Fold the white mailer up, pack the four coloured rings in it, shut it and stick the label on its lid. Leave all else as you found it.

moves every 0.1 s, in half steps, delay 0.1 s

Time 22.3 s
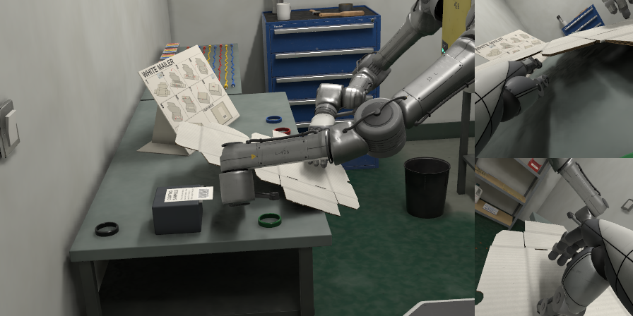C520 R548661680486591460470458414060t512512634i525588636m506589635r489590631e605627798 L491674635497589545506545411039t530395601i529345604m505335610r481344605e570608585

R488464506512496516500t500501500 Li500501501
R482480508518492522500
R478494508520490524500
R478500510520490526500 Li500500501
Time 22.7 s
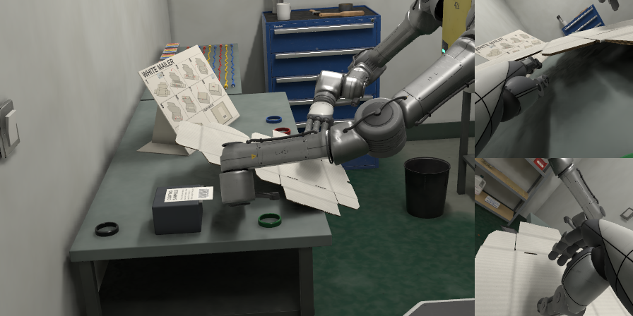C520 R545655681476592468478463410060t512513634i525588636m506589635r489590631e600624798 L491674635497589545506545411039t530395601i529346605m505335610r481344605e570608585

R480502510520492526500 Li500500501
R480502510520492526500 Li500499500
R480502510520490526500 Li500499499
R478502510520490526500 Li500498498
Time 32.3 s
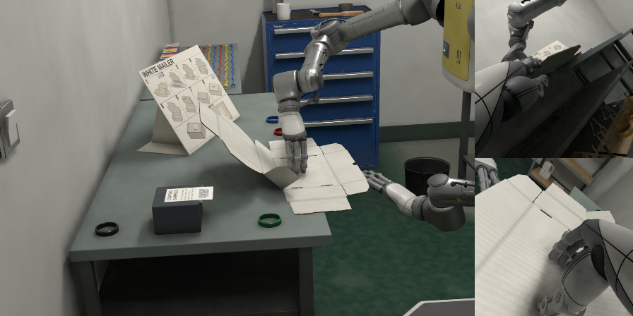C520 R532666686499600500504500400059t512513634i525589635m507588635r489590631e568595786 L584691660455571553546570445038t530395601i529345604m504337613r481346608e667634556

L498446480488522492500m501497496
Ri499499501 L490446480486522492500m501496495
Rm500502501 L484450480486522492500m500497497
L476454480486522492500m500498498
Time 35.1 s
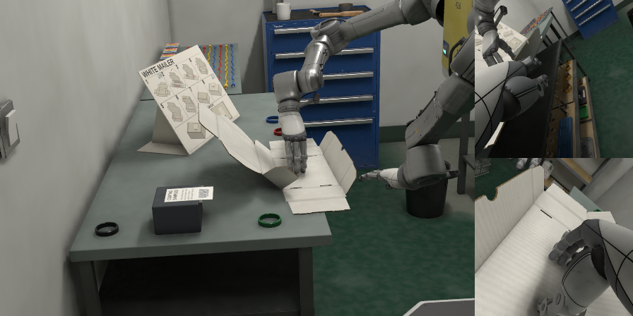C520 R532666686499600499503499400060t512512633i525589635m507589635r489590631e568595787 L585674620492597523532525409039t530395601i529345604m505335610r481344605e606561534

Rm500501501 L494496500
L484488498
L470482496500504500500
Rt500501501 L454480492498510500500
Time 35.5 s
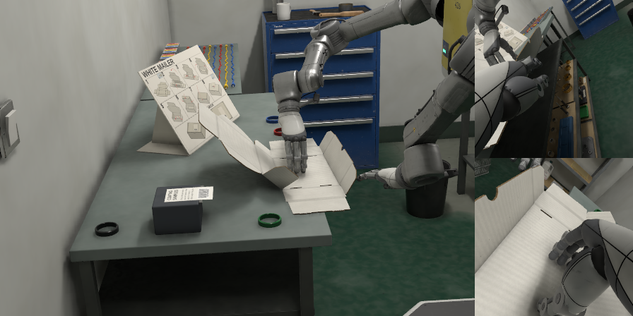C520 R532666686499600500504500400060t512512634i525589635m507589635r489590631e568595787 L583673620492597523532525409039t530395601i529345604m505335610r481344605e606560534

Rm500501501 L444480494498512500500
L440482502500514500500r499500501
Rt500501500 L438486507500516500500e488522504
L438488511500514500500r498499499e476520510
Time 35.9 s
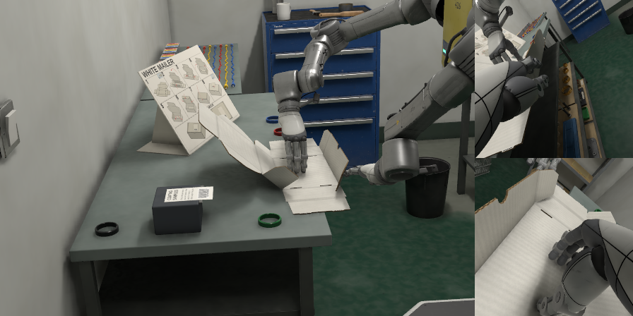C520 R532666686499600500504500400060t512513634i525589635m507589635r489590631e568595786 L570668619495597523522524405039t530395601i529345604m505335610r482344606e605560535

Rt500502500m500501501 L438488515500512500500e470518514
L440492520500512500500r497497496e462520522
L446496528500510500500r499499499
L454500540m497499499r501500500
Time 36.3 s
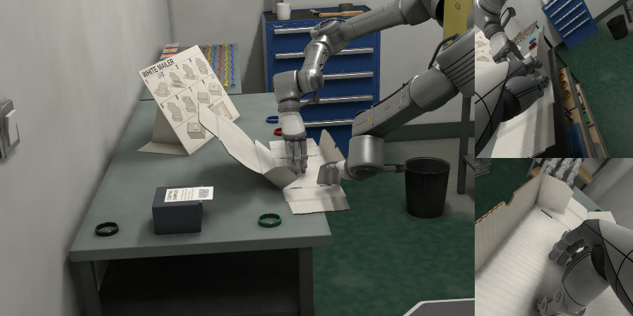C520 R532666686499600500504500400060t512513634i525589635m507589635r489590631e568595786 L556667622497597524511524404039t530395601i529345604m506336611r480343604e597564539

L472504550500502500500
Rt500502499 L492508556m498499499
Ri500500501 L504508522m499499499
L510504460i500501502m500499499e532508478
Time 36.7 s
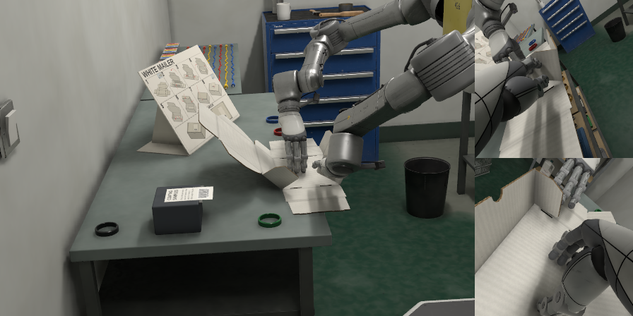C520 R532666686499600500504500400060t512513634i525589635m507589635r489590631e568595786 L551668632498597525510525404039t530395601i529346604m504335610r481343605e590566544

L515500414i500501502m501500500e564508459
Rt500499500 L515500398i500499500
Ri500499500m500500501 L523504416502492502500i500499499
L534510452504478502500
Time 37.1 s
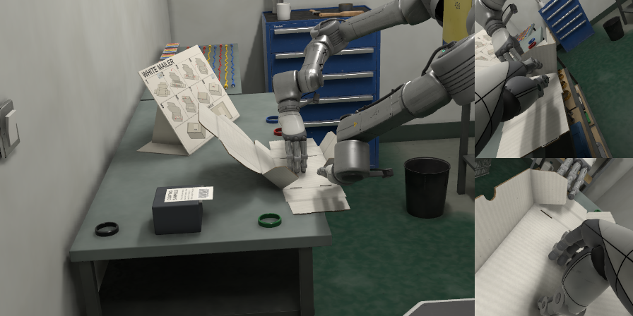C520 R532666686500600499504499400058t513514633i525588636m506589635r489590631e568595787 L554668614497597525510525404039t530395601i529345605m504334610r481343605e605567534

L544512480506470504500
Ri500501500 L546512498508468506500e562514477
L546514504508466506500e566524479
Rt500499501 L546514504508466504500e568532483
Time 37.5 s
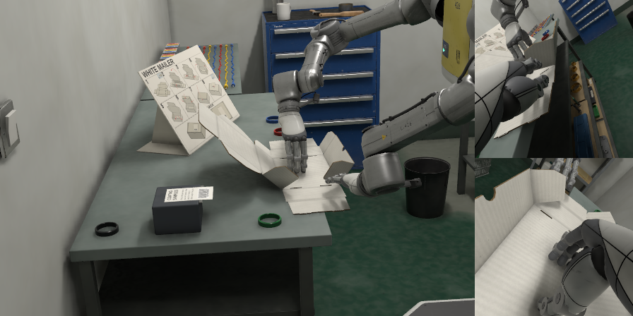C520 R532666686500600499504499400059t513514633i525588636m506589635r489590631e568595787 L562671610489595528528530409039t530395601i529345605m505334610r481343605e616568530

L546514504508466504500
L546514506508468506500
Rm501501501 L544514508508468506500
L546514508508466506500
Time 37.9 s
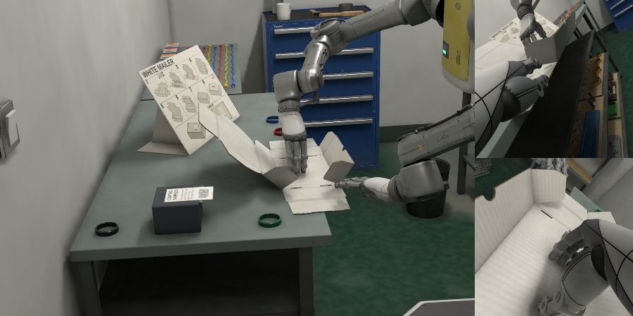C520 R532666686499600500504500400058t512514634i525588636m506588635r489590631e568595787 L571674611479593529549536421039t530395601i529345605m505334610r481343605e631574527

Ri500501500m501502501 L546514506508466506500
L546514508508468506500
Rt500498500 L546514506508468506500e578546509
L546514506508466506500e582550515
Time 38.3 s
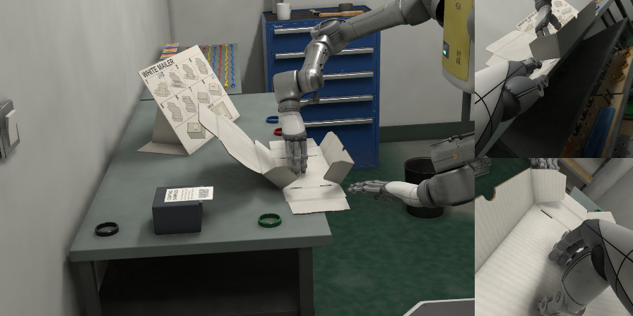C520 R532666686499600500504500400058t513514634i525588635m506589635r489590631e568595786 L582678612466590528568544441039t530395601i529345605m505334610r481343605e652586527

L538512506506474504500e564538513
Ri500501500 L518506504502488502500
hold
hold
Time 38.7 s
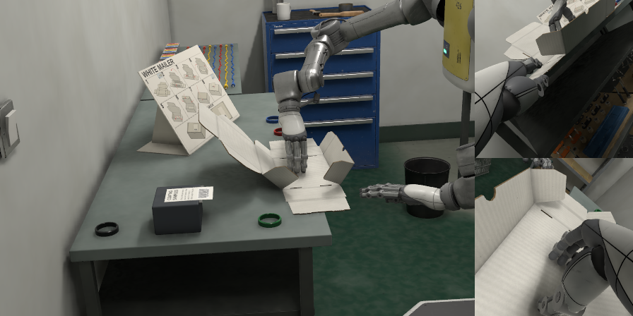C520 R532666686499600500504500400059t512514634i525589635m506589635r489590631e568595786 L587679612460588525575547454039t530395601i529345605m505334610r481343605e660591529

hold
Rt500498499 L500526514500486504500
L498552524502472508500
Rt500498499 L492558526504470508500
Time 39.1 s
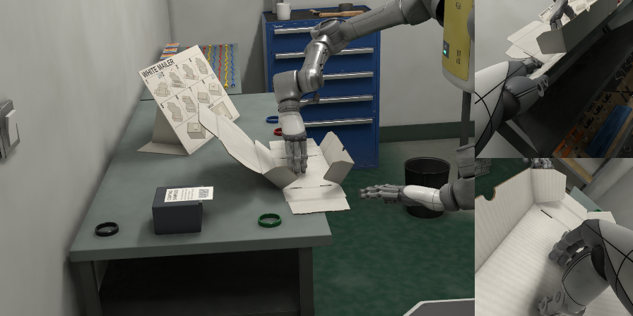C520 R532666686499600500504500400059t512513634i525588635m506589635r489590631e568595786 L587682613458588524576548457039t530395601i529345605m505334610r481343605e661595530

Rt500500501 L482552524504472508500
Rt500501501 L470532514502482506500
Rm501501501 L458510504
Rt500501500 L452500500498498500500
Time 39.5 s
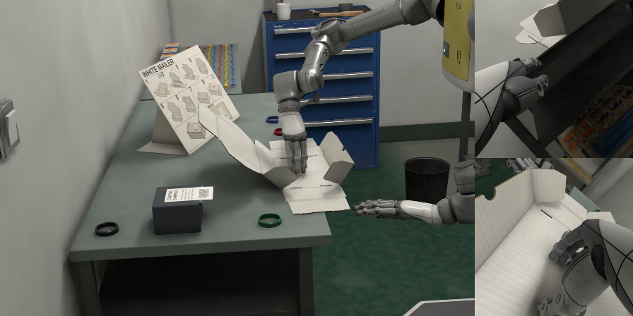C520 R532666686499600500504500400061t512512634i525589635m506589635r489590631e568595786 L581692617449584517580554474039t530395601i529345605m505334610r481343605e665614540

L452498498
Rt500502500 L452496498
L456490498500502500500
L472466490498510496500
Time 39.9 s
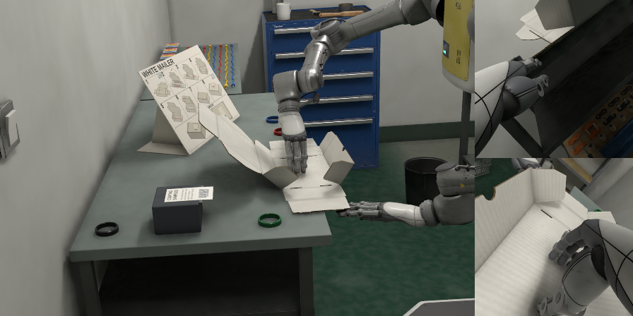C520 R532666686499600500504500400061t512512634i525589635m507589635r489590631e568595786 L571693617449585516581553474039t530395601i529345605m505334610r481343605e658615539

L488442482496520490500
L488440480496528490500
Rt500503500i499500500m501500501 L482446480496532490500
L472448480496534490500
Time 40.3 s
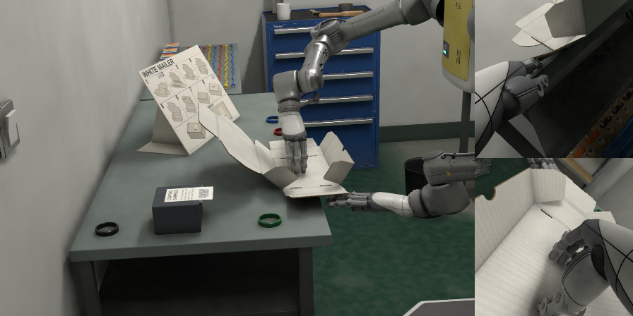C520 R532666686499600500504500400061t512512634i525589635m507589635r489590631e568595786 L566682613458588521578547459039t530395601i529346605m505334610r481343605e643595530

L466448484496534492500
L460450492494534492500e418410493
L458454500494534492500i500498498e410412501
L458458504494534492500i500498497e414420509
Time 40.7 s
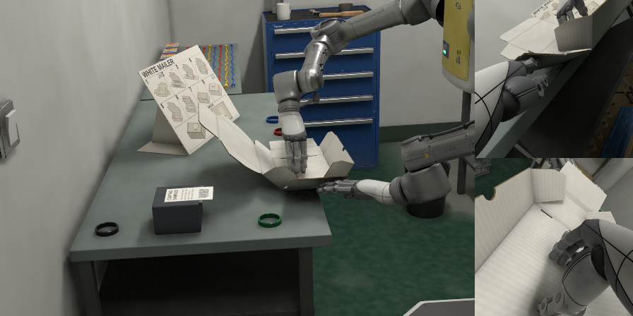C520 R532666686499600500504500400060t512513634i525589635m507589635r489590631e568595786 L560673610468591526569542441039t530395601i529346606m505334610r481343605e632581528

Rt501503499 L460460508494534492500
L462462512492534494500
L466466518492534494500
Rt500499500 L468468526492534494500i500497497e432462525
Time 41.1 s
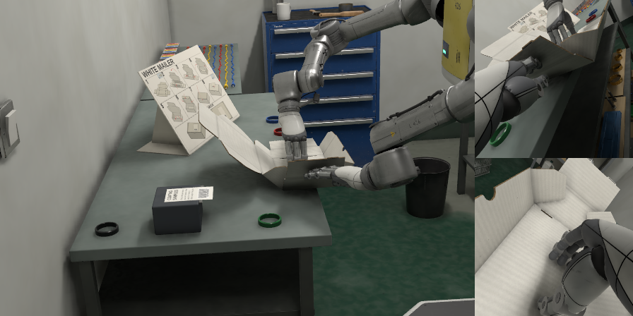C520 R532666686499600500504500400057t513515633i525588635m507589635r489590631e568595787 L550664612481594528551534421039t530395601i529346605m505334610r481343605e611563532

Rt500498501 L470472534490534494500e434472529
L478480550492526496500i500499499
Rt500498501i500501501 L485490566496514498500i500501501
Rt500497500 L491504576498506500500i500502502
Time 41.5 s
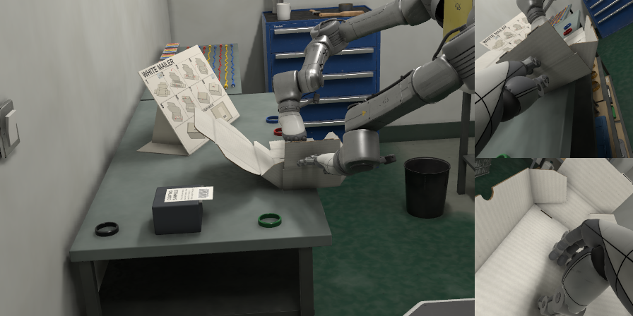C520 R532666686499600500504500400057t513515634i525588635m507588635r489590631e568595787 L545659620490596527534529411040t530395601i529344603m504335610r481343605e598558538

L495514572m501500500
Rm500501501 L500512546
Ri500501500m500501501 L502502510m502501501
L510482464m502501501
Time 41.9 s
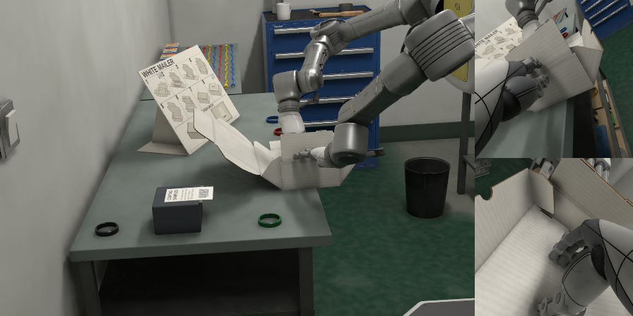C520 R532666686500600499504499400060t512512634i525588636m507589635r489590631e568595787 L544661632490596527533529410040t530395601i529345604m503334609r481343605e588556545

Rt500501500 L517462428498500500500
L523454412500496500500m502500501e592484447
L525448416500494500500m501500501e590474457
Rm500501501 L516430446494498498500m501500500e558448480
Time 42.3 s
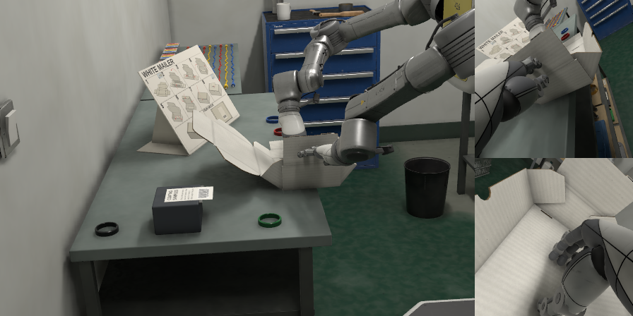C520 R532666686499600499504499400060t512513634i524589636m507589635r489590631e568595787 L547654619489596527534529411039t530395601i529345604m505335610r481343605e603554536

L510412480490504494500m499500500e532424498
Ri501502500 L504398502486510494500m499501500
L502402510484512494500m499500499
Rt500499500 L500440508
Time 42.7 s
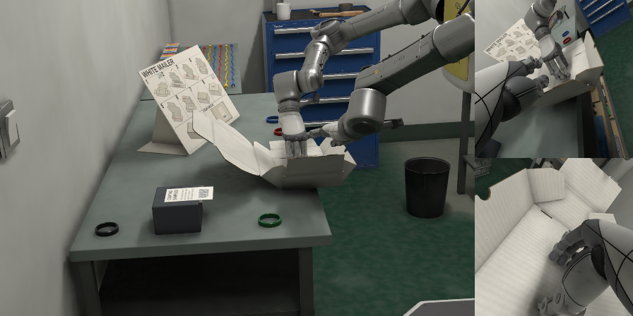C520 R532666686500600499504499400059t513514634i524589636m507589635r489590631e568595787 L550636611492597521533522408039t530395601i529345604m505335611r481343605e613539534

L500480504
hold
hold
Ri501501500 Li500500501
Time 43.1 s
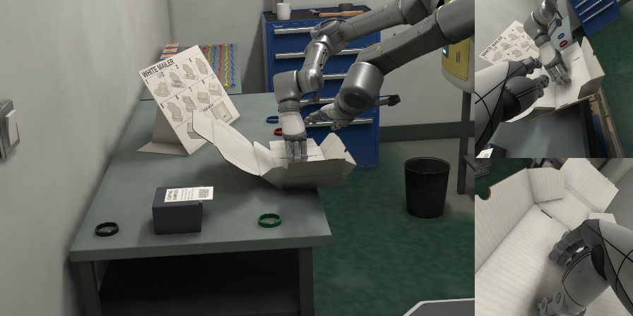C520 R532666686499600500504500400059t512513634i525589635m507589635r489590631e568595787 L550629612494598517530518406039t530395601i529345604m505335610r481343605e614535534

Rt500499501m499501501 Lt498510510i498505506m499508508r500502502
Lt491540529i493518517m499549526r500522516
Lt484577535i490529523m500598509r504577521
Lt482598522i491536522m502603467r507605484
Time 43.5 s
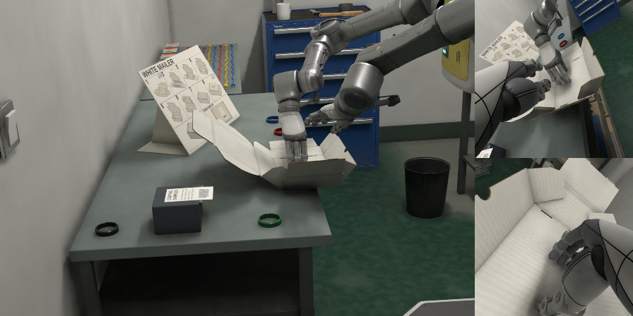C520 R532666686499600500504500400059t512513634i525589635m506589635r489590631e568595786 L550629612494598517530518406040t527407612i526351612m504350623r481349611e614535534

Rt500499500 Li494526514m503565446r507583448
Rm500502501 Lt493545495
Lm501503486
Lm500500496r500500493
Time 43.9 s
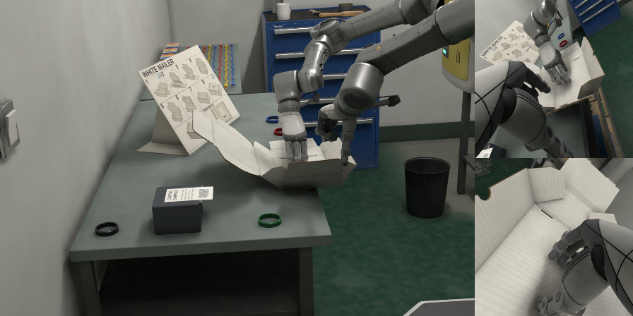C520 R532666686499600500504500400059t512513634i525589635m506589635r489590631e568595786 L550629612494598517530518406069t509506634i516387634m507453583r489456575e614535534

hold
Rt500498499i499500500 Lt500501500r500500499
hold
hold
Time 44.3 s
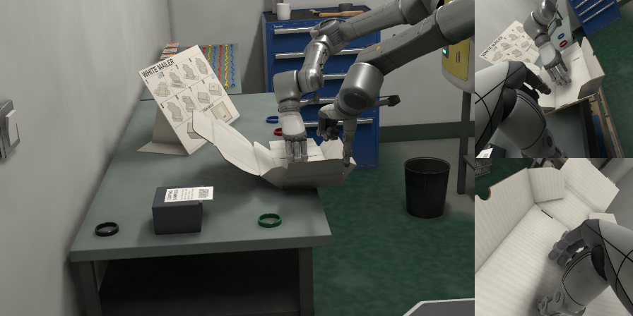C520 R532666686499600500504500400060t512513634i525589635m506589635r489590631e568595786 L550629612494598517530518406074t509511633i516388634m507453580r489456571e614535534

Rt500500501
Rt500501501
hold
Rt500501500
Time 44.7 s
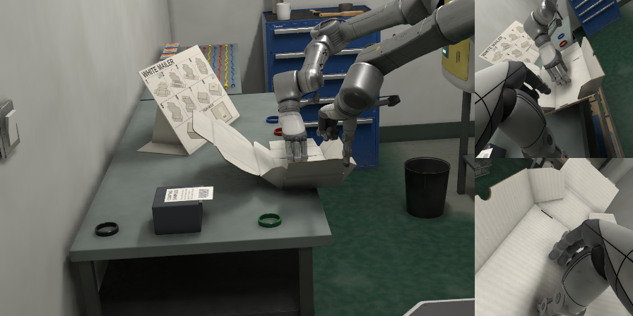C520 R532666686499600500504500400061t512512634i525589635m506589635r489590631e568595787 L550629612494598517530518406074t509510633i516388634m507453580r489456572e614535534

Ri500499501
hold
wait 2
Rt500502499
hold
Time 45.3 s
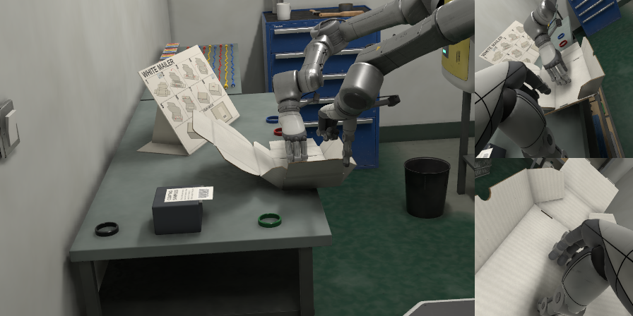C520 R532666686500600500504500400060t512512634i525589636m506589635r489590631e568595787 L550629612494598517530518406074t509510633i516388634m507453580r489456572e614535534

Rt500499500i500501500m501504502r500502500 L500498506498500500500t501495501i500505501
Rt499494500i500506499m501508501r500505500 L488492530496504498500t501492501i500509501
Rt498490501i499511500m501513501r500508500 L474484560494508498500t501490501i500511501e432476535
Rt498489500i499516499m501519500r500510500 L469484578492510500500t502490500i500510500
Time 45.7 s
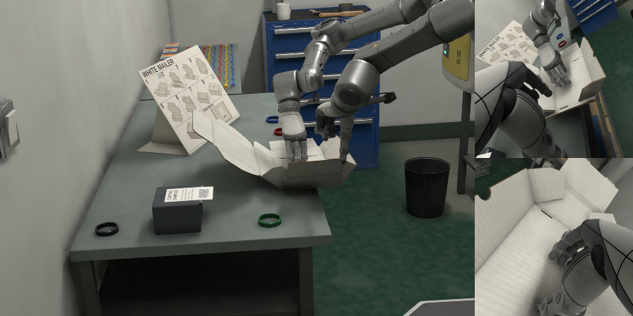C520 R532666686499600500504500400066t512509634i525592635m507590635r489595631e568595787 L547627618496599515528515405062t510503634i516397635m507453580r489456572e607532538

Rt498487500i499519499m500524500r500511500 L477490584490508500500t502490500i500510500
Rt498490499i500520497m500526498r500510500 L487502582492508498500t502489500i500510500
Rt499491499i501506499m500524498 L493514580494508500500t502489500i500511500e409456587
R504498498t500497500i501497501m500520499 L495528578496506500500t502489500i500505500e401440619
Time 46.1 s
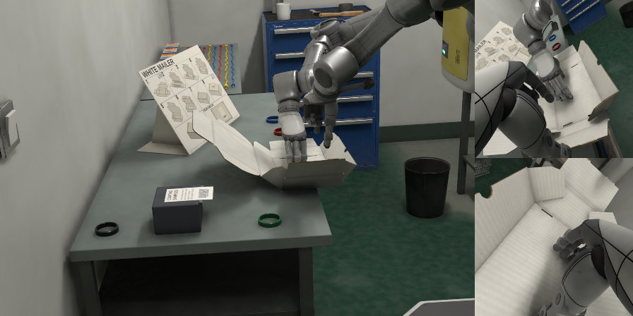C520 R532666687499600500504500400098t510496634i524613634m507607634r489606631e568595787 L543627634498600509522509403044t512491634i516408635m507453580r489456572e593526548

R504484500504502498500 L497534576496506500500t500497500i500505500
R500468510504514498500i500496501m500495501 L497542570494506500500t500498500i500504500
R498458522506528496500t500501500m500487502 L499546566494506500500t500499500
R496460530508534494500m500487502 L499552562494506500500
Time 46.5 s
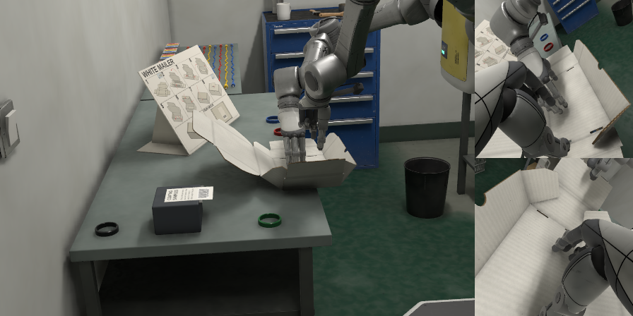C520 R531661689502600503493503400100t509495634i525607635m507616634r489608631e569593789 L541637651499600505517505402034t513484634i516416635m507453580r489456572e569513586

R494466536508536496500m500492501 L496558556496504502500t500498500e443532600
R490472542508536496500 L494562552496504502500t500495499i501508499m500500499r500500499e451550576
R486476548508536494500 L490566548496506500500t500501500i500501500m500501500r501500500e457558566
R484478550508536494500 L486568542496506500500t500499500i500501500m500501500e464564558
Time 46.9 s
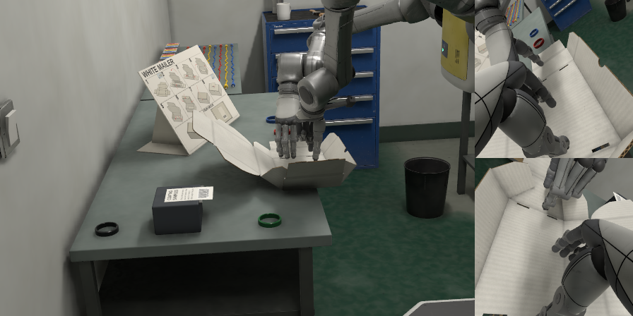C520 R529655697506600507469509405096t510495634i525607635m507608635r489608631e571590794 L540649662500600502514502401028t513481634i517420635m507453580r489456571e560518601

R484478552508534496500 L484566534494506500500t500501501i500496501m500500501
R482476554508534496500 L490552520i500498500r499500500
R480476554508536496500 L498536506r499500500
R480476550510536496500 L502528498
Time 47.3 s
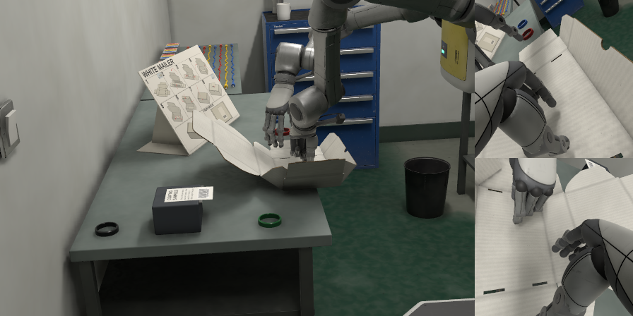C520 R524649711513599510442516420096t510495634i525607635m507608635r489608631e576586802 L537663668501600498510498401031t513482634i517417635m507453581r489456571e553532613

R478476550510536496500 L502524496
R474478548508534496500 L502516498
R474482546508534494500
R472486542508536494500 Li499498501
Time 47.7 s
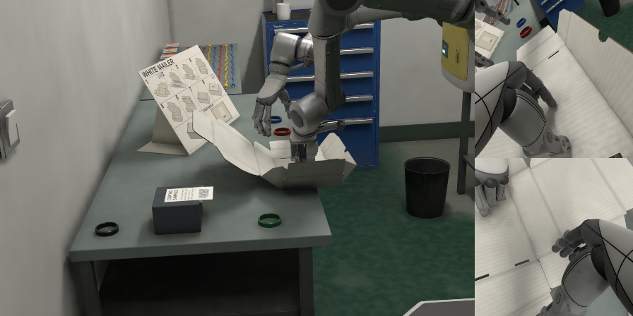C520 R519645722520597512424523440096t510495634i525607635m507608635r489608631e578582805 L537666668500600499510499401031t513482634i517418635m507453581r489456571e553535613

R472492540508536496500
R474500538510536496500 Lt500499499i499497501
R478510534510534496500
R480524530508534496500
